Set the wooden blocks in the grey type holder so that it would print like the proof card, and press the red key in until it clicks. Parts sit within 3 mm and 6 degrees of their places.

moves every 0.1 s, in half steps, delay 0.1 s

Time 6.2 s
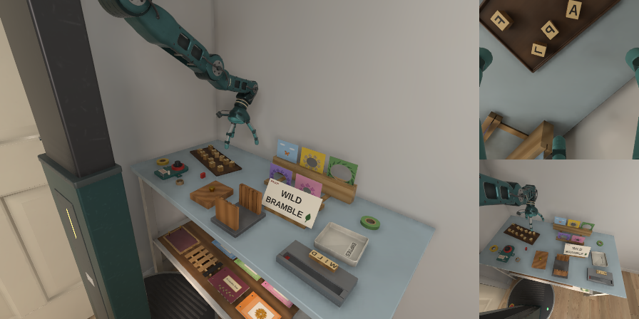C525 R500605523500600500562500579148t500416653i573542653m427542653e473522490

hold
R491504509501520498500t500506500i495497500m505497500
R479512523502552496500t500512500i490494500m510494500
R469518525502572496500i490494500m510494500
R464516518500578500500t500509500i491495500m509495500
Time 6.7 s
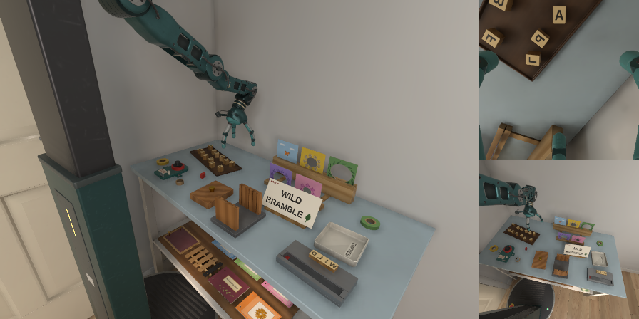C525 R497608526502600500583498556131t500426653i564537653m436537653e472524489

R460516504499578502500t500506500i491495500m509495500
R458512494498578504500t500505500i491495500m509495500
R453514483500576504500t500505500i491495500m509495500
R448514474501574503500t500507500i491495500m509495500
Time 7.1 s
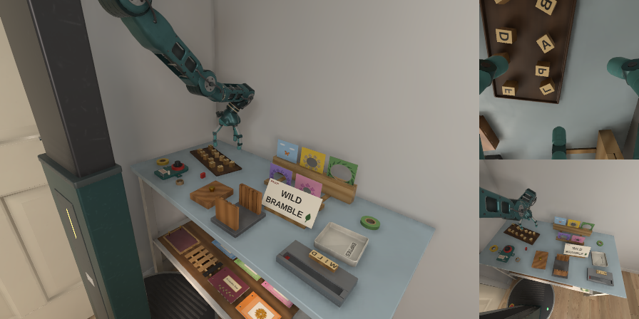C525 R488610526500600499600500504111t500433653i554531653m446531653e464539478

R441514466500574500500t500508500i490495500m510495500
R438514464501576498500t500508500i490494500m510494500
R433514464501572498500t500508500i490494500m510494500
R431514467503568499500t500508500i490494500m510494500
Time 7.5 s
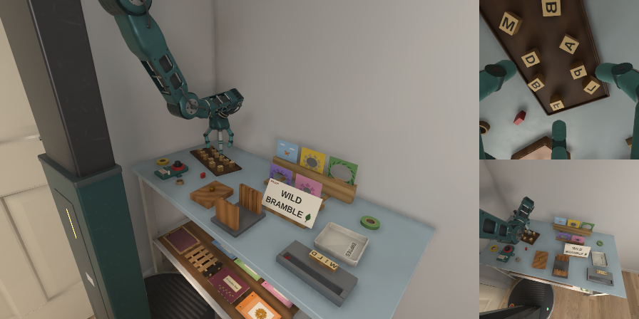C525 R475614518500600499588500452087t500443653i543525653m457525653e449554460

R449510476503548499500t500508500i490494500m510494500
R477506488503522499500t500508500i489494500m511494500
Rt500511500i489494500m511494500
Rt500512500i489493500m511493500
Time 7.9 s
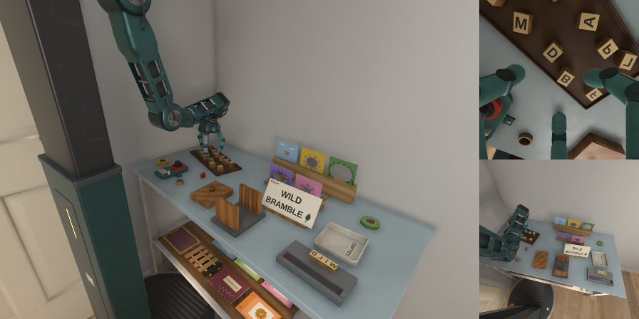C525 R468615515500600500575500434062t500453653i531518653m469518653e441558452

R502500501499500502500t500512500i489494500m511494500
Rt500513499i495497499m505497499
R498500499500500500500t500513499i495497499m505497499
Ri498499499m502499499
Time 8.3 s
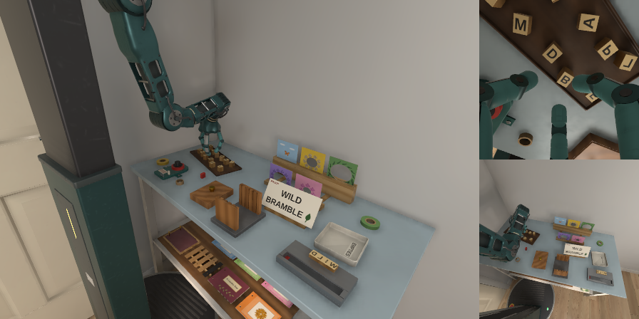C525 R468615515500600500575500434037t500469652i521512652m479512652e441558452

R500500500t500505498i489494496m511494496
Rt500501500i499500500m501500500
Ri499500500m501500500
Rt500509497i492495496m508495496
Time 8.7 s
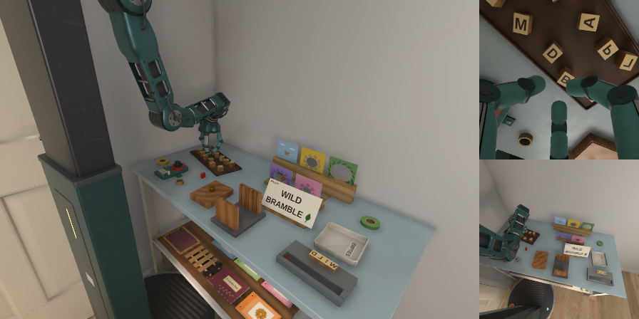C525 R468615516500600500575500434028t500474652i517510651m483510651e441558452

Rt500501501i502501501m498501501
Rt500501500i499500500m501500500
Rt500505498i494497497m506497497
Rt500500501i504502502m496502502
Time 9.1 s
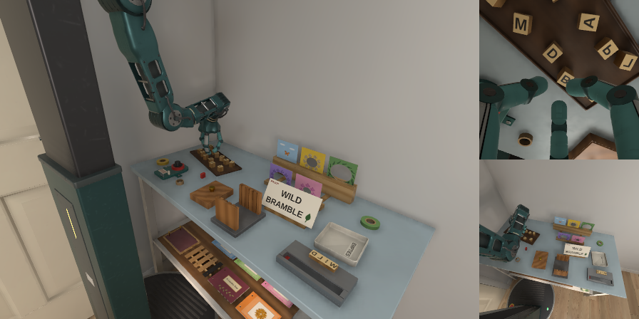C525 R468615515500600500575500434021t500478651i515508650m485508650e441558452

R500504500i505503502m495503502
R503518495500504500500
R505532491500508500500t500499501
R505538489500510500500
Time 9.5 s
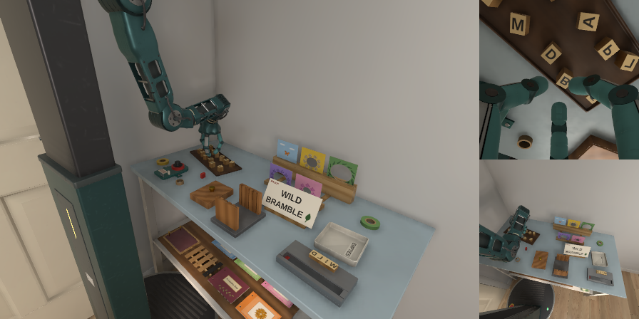C525 R469619515500600500573500432028t500477652i519511652m481511652e441558451

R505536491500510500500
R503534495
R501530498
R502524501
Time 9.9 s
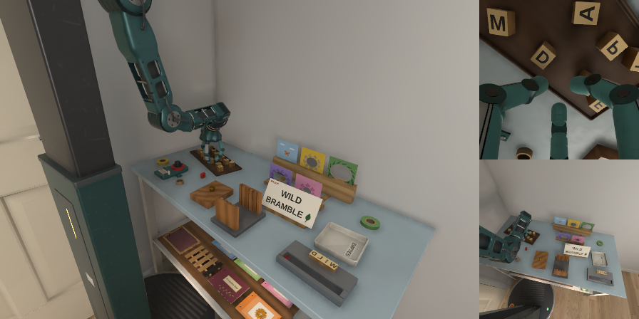C525 R469626513500600500570500429028t500477653i519511652m481511652e440558450

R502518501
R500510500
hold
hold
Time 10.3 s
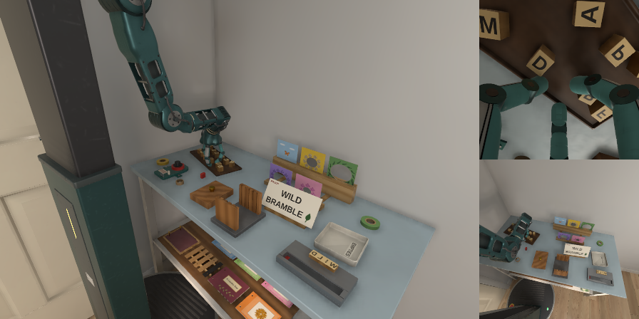C525 R469628513500600500570500429028t500477653i519511652m481511652e441558451

hold
R505466498500502500500
R513436496500506500500
R533452492500508500500
R547488488498510499500
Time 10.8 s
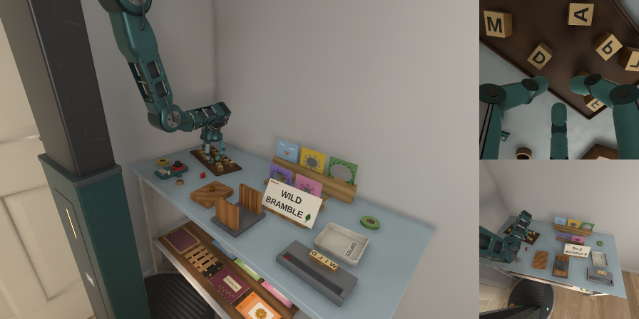C525 R472620513500600501568500427028t500477653i519511652m481511652e441558450

R536504491
R515504497
R502502501500500500500
hold
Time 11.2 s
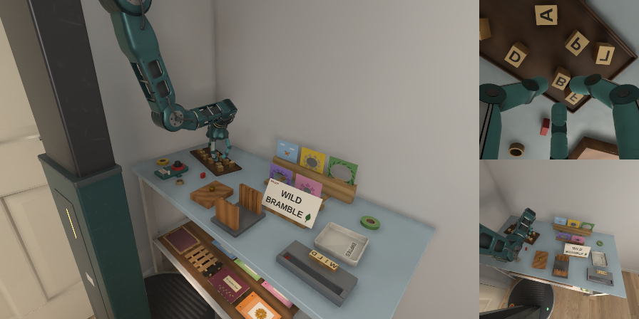C525 R477621511500600500566500424028t500477653i519511652m481511652e443557451

R498498499
hold
R500506500500498500500
R498516499500492500500
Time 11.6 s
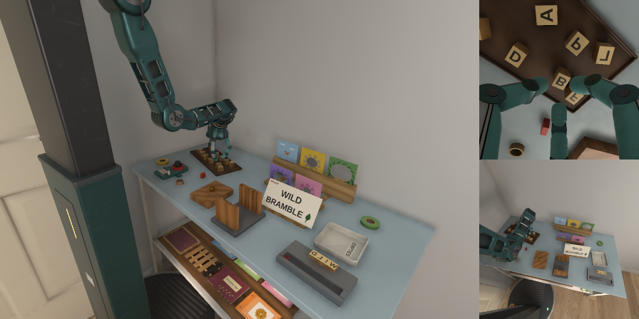C525 R477620511500600500566500425028t500477653i519511652m481511652e443557451

R497524501500490500500
R499528502
R499528502
R500524500
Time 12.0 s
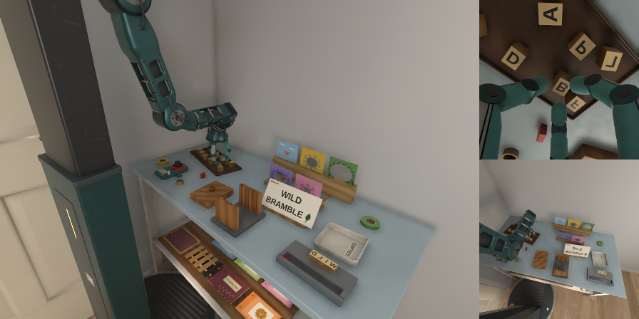C525 R477626511500600500569500428028t500477653i519511652m481511652e444557452

R500516500
hold
hold
hold
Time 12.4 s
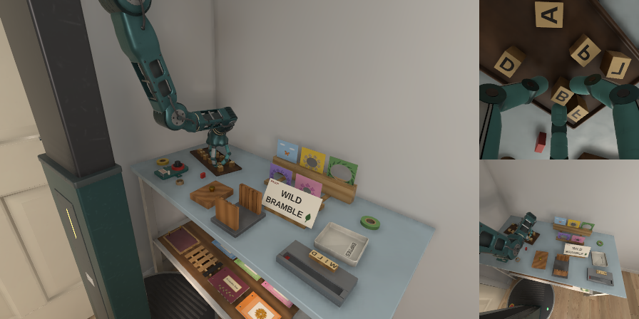C525 R477628512500600500569500428028t500477653i519511652m481511652e444557452

Rt500505500i496498500m504498500
hold
Rt500506500
Rt500505500i501500500m499500500
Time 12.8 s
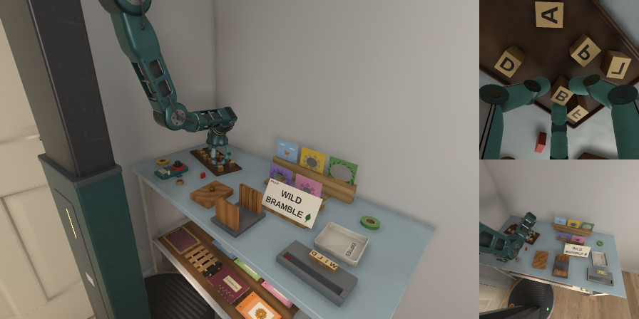C525 R477628511500600500569500428023t500481653i518510653m482510653e444557452

Rt500505500
Rt500505500
Rt500505500
Rt500505500
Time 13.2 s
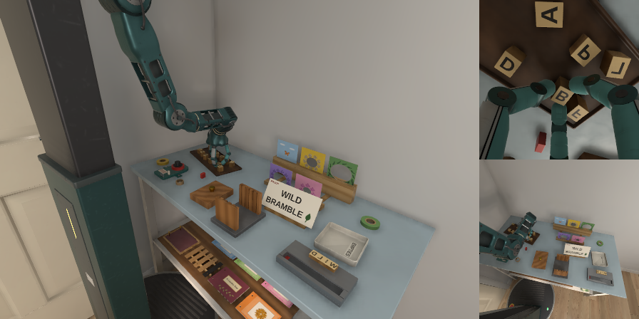C525 R477628511500600500569500428021t500487653i519511653m481511653e444557452

Rt500506500
Rt500506500
Rt500502498i496498498m504498498
Rt500501498i495497498m505497498
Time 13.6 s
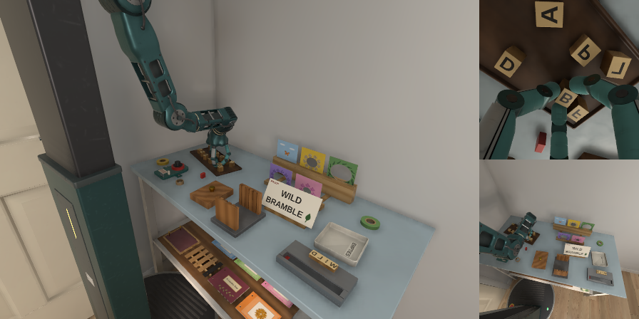C525 R477628511500600500569500428016t500494653i519511653m481511653e444557452

R500482500t500502498i493496498m507496498
R500450500
R522434493
R559438481500502500500
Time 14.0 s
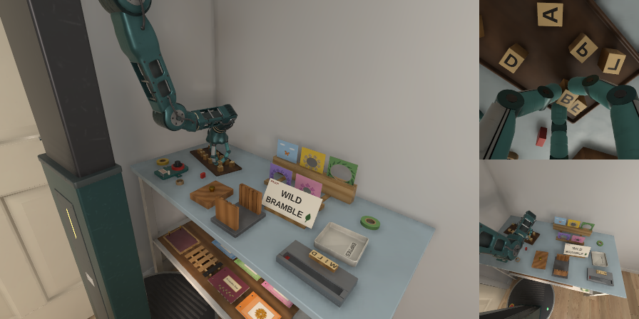C525 R477622511500600500569500428014t500494651i517510653m483510653e444557451

R590450469
R601458464500502500500
R605460461499500497500
R605462461500498496500
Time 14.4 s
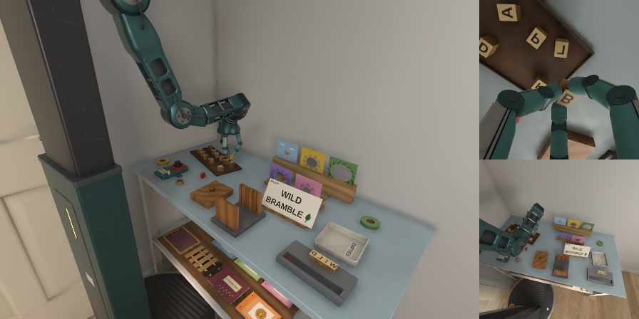C525 R495611505500600501568500427014t500494652i517510653m483510653e455554453

R604464459499496493500
R603466456500494491500
R602468453500490491500
R604472450498486490500
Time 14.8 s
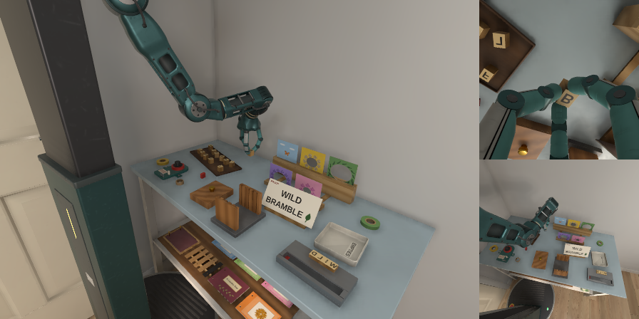C525 R517604496505600501571497429014t500494652i517510653m483510653e469547454

R601474446496480489500
R597476441495474488500
R590480433496468487500
R583484425493462487500
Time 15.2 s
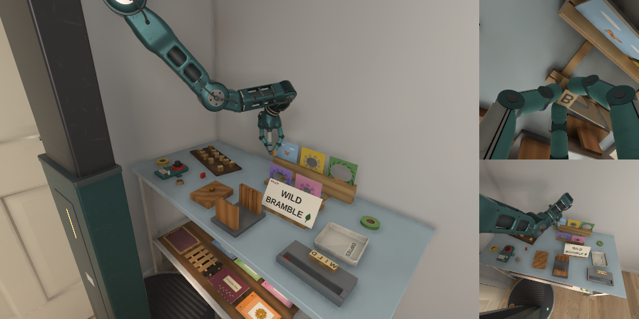C525 R539599484513599501581490442014t500494652i517510653m483510653e484536452

R573486418491456487500
R565486412490448488500
R555488405489440490500
R547484398488434492500
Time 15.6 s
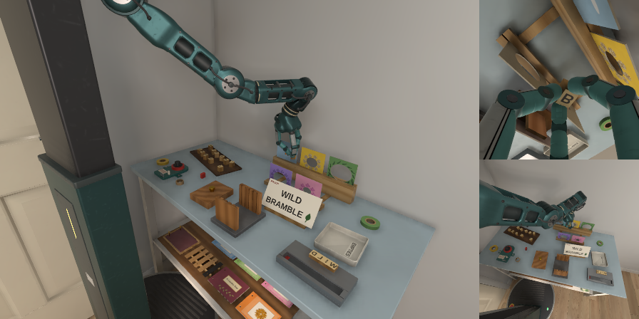C525 R554596466521598501594480473014t500494652i517510653m483510653e495525447

R535484392488430496500t500501500
R524482387486428502500
R515482382485426503500
R509480381486426506500
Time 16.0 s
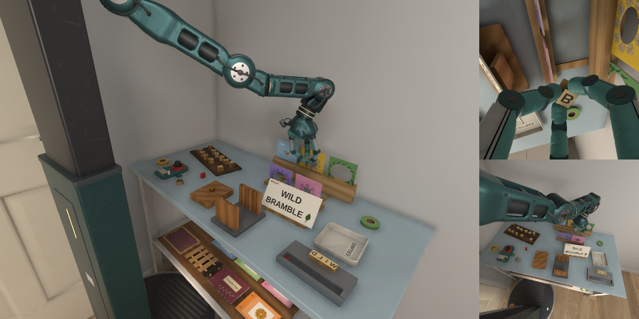C525 R561593443521598504595479523014t500494652i517510653m483510653e501518439

R505478379487426509500
R505478379486424511500
R504478377487422512500
R504478377490422511500
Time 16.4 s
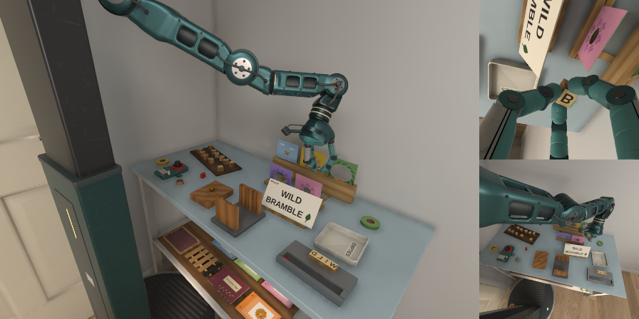C525 R561588417512599504570489571014t500494652i517510653m483510653e502516429

R502476376493422510500
R502478377494420508500
R502476377496420507500
R500476381496420507500
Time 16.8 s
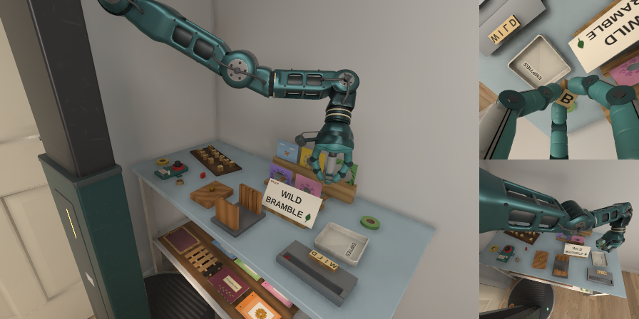C525 R562583391502600504520496598014t500494652i517510653m483510653e500518418

R501476384496422504500
R496478388497424501500
R495478394498430499500
R494480401496436498500
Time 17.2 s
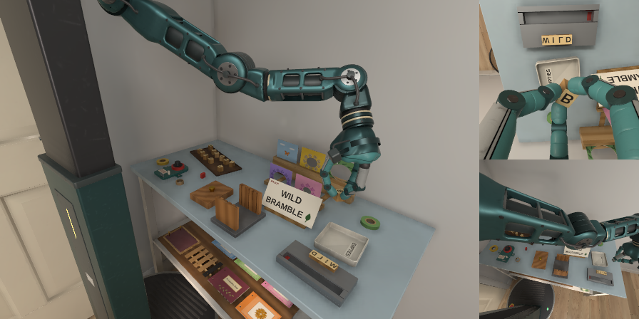C525 R561578367497600502466497594014t500494652i517510653m483510653e495518405

R494480410496444496500
R491484421498452495500
R492488445501466494500
R496494473
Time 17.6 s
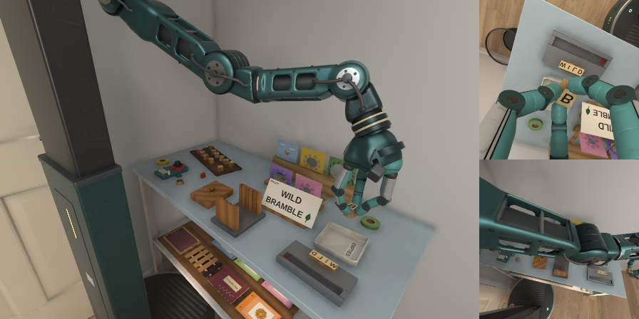C525 R560575349499600500433499574014t500494652i517510653m483510653e492516395

hold
R501500503498500499500
hold
hold
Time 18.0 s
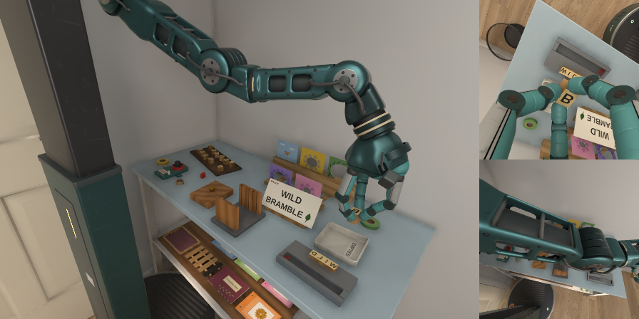C525 R560574347500600500430500572014t500494652i517510653m483510653e491516395

hold
R498502499
R500510500e500510500
R500522500e500522500
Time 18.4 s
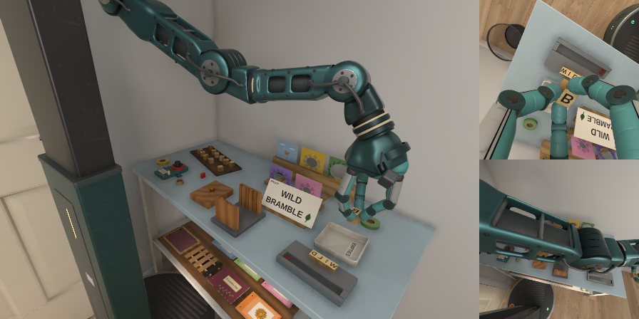C525 R560575347501600500431500572014t500494652i517510653m483510653e491517395

R500534500e502534501
R500544500e500540500
R500550500e500540500
R500546500e502538501
